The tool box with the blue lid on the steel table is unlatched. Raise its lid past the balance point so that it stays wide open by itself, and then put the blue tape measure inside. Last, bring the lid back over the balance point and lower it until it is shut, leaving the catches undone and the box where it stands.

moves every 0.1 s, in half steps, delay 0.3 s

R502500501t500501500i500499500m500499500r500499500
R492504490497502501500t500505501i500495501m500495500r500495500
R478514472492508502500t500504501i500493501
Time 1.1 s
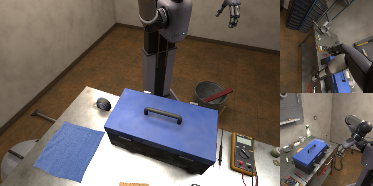C549 R591575413500600500537500407080t513490603i518589604m503590605r489590602e507540425

R456526446482514503500t500508501i500493501m500495500r500495500
R434538421473522505500m500495500r500495500e454516494
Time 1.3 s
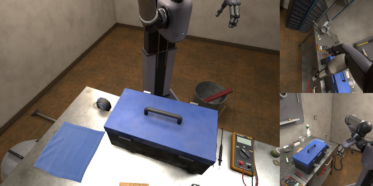C549 R591575413500600500537500407080t513490603i518588605m503589605r489589602e507540425

R422548403468526506500i500498500m500495500r500495500e447524490
R415552394467528507500t500510501i500494500r500497500e448528488
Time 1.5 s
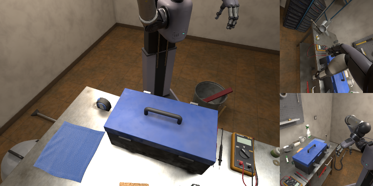C549 R588576410500600497534497406078t513494604i518583605m503585605r490585602e506540425

R414554393465528506500t499500500i500501500m500499500e451528488
R414552393465528506500t500498500i500501500m500499500e456530487
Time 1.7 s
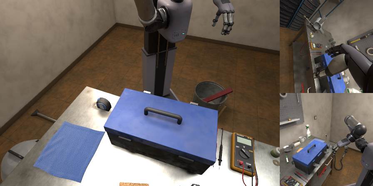C549 R582580402498599488527489404070t513499605i518580606m503582605r490582602e502541424

R414554393465530506500t500496499e463532484
R411556394465530506500e470534481
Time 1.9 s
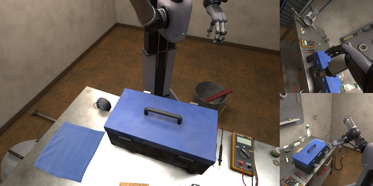C549 R574585391494597478519480404063t513503605i518577606m503580605r490580602e497544423

R407562403462532507500e476534478
R403570415457534508500e483536475
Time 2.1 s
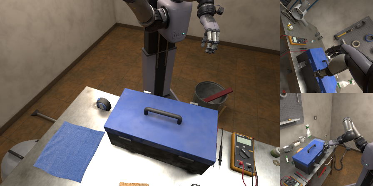C549 R566589381490595469511470405067t512500605i518580606m503580605r490580602e492546422

R397582442454538509500e495536471
R395594471451540509500e515526469
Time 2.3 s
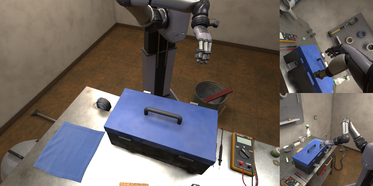C549 R557595371485591460503460408067t512499604i518580606m503580605r490580602e489549420

R402602495454538509500e552506467
R414606505456532510500e588500459
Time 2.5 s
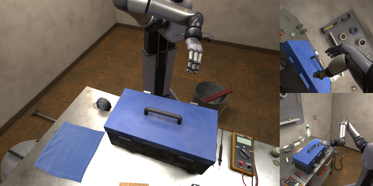C549 R548601363478584451494448415068t512499604i518580606m503579605r490580602e487553418

R436600504461524509500e608508450
R457592497471514508500e610524449
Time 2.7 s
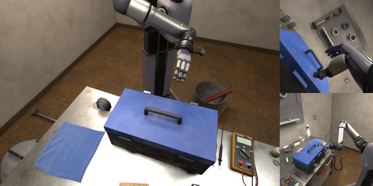C549 R538610361469576442485436424068t512499604i518580606m503579605r490580602e488556416

R477570492482506505500e590528462
R490544494491502504500e561520479
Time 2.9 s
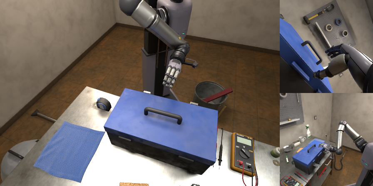C549 R530619361462567436481427435068t512499604i518580606m503579605r490580602e494555412

R497520498e534510491
hold
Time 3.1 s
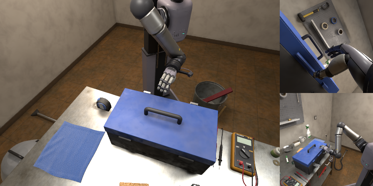C549 R526627360458560432480421442068t512499604i518580606m503579605r490580602e505557407

hold
hold
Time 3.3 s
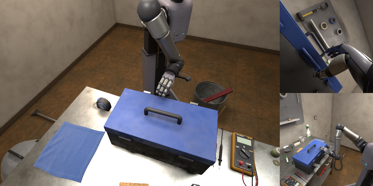C549 R525631359457558431480419444068t512499604i518580606m503579605r490580602e511559405

hold
hold
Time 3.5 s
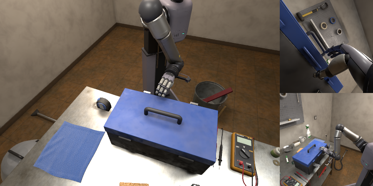C549 R525631359457558431480419444068t512499604i518580606m503579605r490580602e513560405

hold
R503496502
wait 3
R496502488e512498503
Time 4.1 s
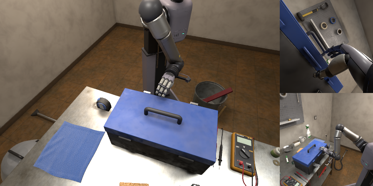C549 R525631359457558431480419444068t512499604i518580606m503579605r490580602e513560405

R492504476e521494504
R489498472e515490507
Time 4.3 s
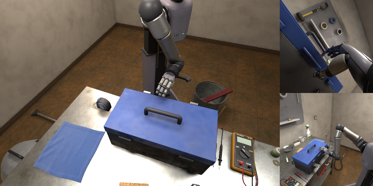C549 R525631359457558431480419444068t512499604i518580606m503579605r490580602e513559405

R492488479
R494466484507502497500
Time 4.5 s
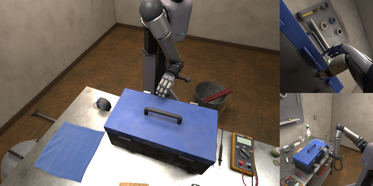C549 R525632358457558431480419444068t512499604i518580606m503579605r490580602e513559405

R494446487513502494500
R495422482523500491500
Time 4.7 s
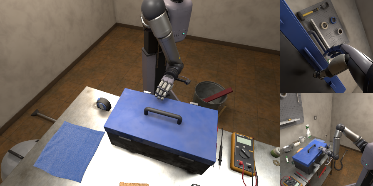C549 R524631355457558431481419444068t512499604i518580606m503579605r490580602e515558405

R491408473530500490500
R488400464534500488500t500503501e411448581
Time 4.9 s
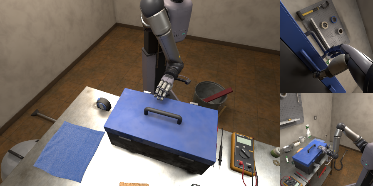C549 R523629354457560433479421442070t513497604i518580606m503579605r490580602e514556407

R486402455535498486500t500504501e411470569
R483412452530492479500t500505501
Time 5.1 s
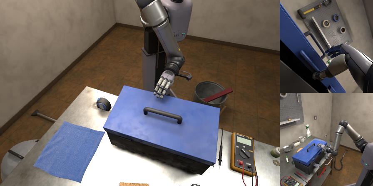C549 R523622352459566437477426437070t512496604i518580606m503579605r490580602e509550412

R481424452524486473500
R480434454517482466500t500505501
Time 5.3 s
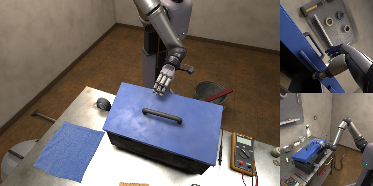C549 R521613349461574445474434429071t513496604i518580606m503579605r490580602e502545420

R478444456511480460500
R478452456508480458500e419548515
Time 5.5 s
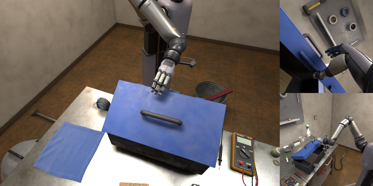C549 R520606344468582452472443423069t513497604i518580606m503579605r490580602e494543425

R478456453508482458500e420566499
R476460449508484458500e434566492
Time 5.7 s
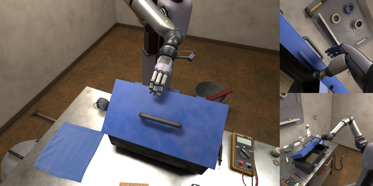C549 R518600340480587455470451418068t513499605i518580606m503579605r490580602e487544429

R474464448509484456500t499502500e454558487
R477468447509486456500e465560480
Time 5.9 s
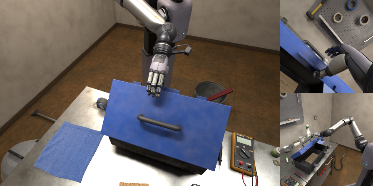C549 R517596336495590457469457415067t513500605i518580606m503579605r490580602e480547431

R478470446507488455500t499501500e473564471
R474474443507490455500e484560466
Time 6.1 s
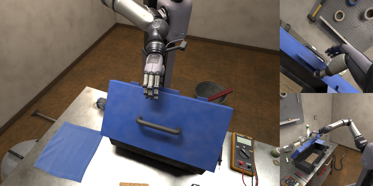C549 R515593331509591460468464412066t513500605i518580606m503579605r490580602e473554430

R472478444506492454500t500499499
R473484445506494457500
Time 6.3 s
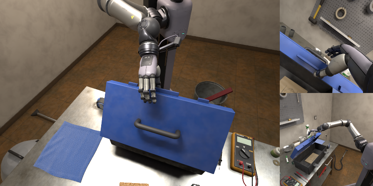C549 R513590327524590463468472410066t512501605i518580606m503579605r490580602e470559429

R477486450506494461500
R483490456506496468500t500499500
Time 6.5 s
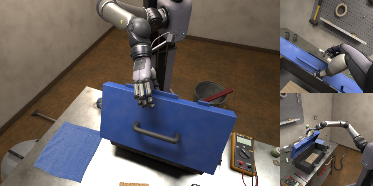C549 R511588321538586467467479408066t512501605i518580606m503579605r490580602e468564425

R486492463506498475500
R489494469507500485500
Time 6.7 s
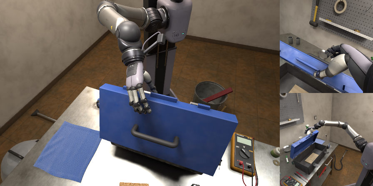C549 R509586316550581469466486407067t512500604i518580606m503579605r490580602e469567423

R493494477507500493500
R496496483507500497500
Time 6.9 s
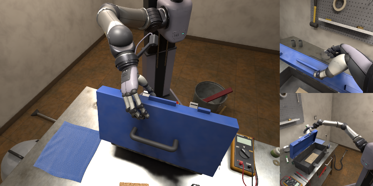C549 R507585312558576472466491406067t512500604i518580606m503579605r490580602e471569419

R497496486507500497500
R498498489
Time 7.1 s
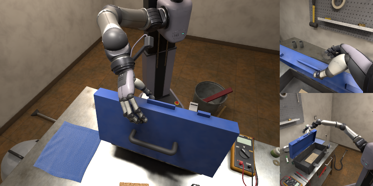C549 R506585309561575474466495406067t512499604i518580606m503579605r490580602e473569417

R498498492504500498500
hold
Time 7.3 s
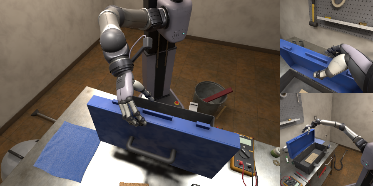C549 R506585308562574475466497406068t512499604i518580606m503580605r490581602e476569414

hold
hold
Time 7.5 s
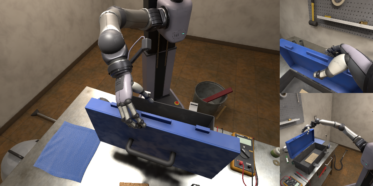C549 R505585307563574477466499406068t512499604i518580606m503580605r490581602e478569413

hold
hold
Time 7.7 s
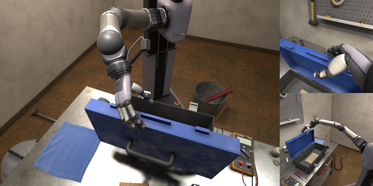C549 R505585306563574477466500406068t512499604i518580606m503580605r490581602e479570412

hold
hold
Rm500498500
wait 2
R499508497495500511500
R498520492491502522500
R497528486485502531500
R496530483483504534500
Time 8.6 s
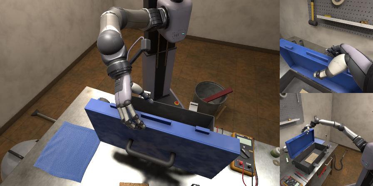C549 R505585306563574477466500406068t512499604i518580606m503580605r490580602e479570412

R495528478484504537500
R496522476484506537500m499500500
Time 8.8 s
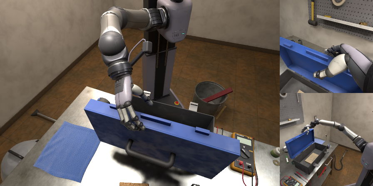C549 R505587305559577475466495406067t512499604i518580606m503580605r490580602e479569412

R497520475483506534500i500499500m500501500
R499518476483506530500i500498500
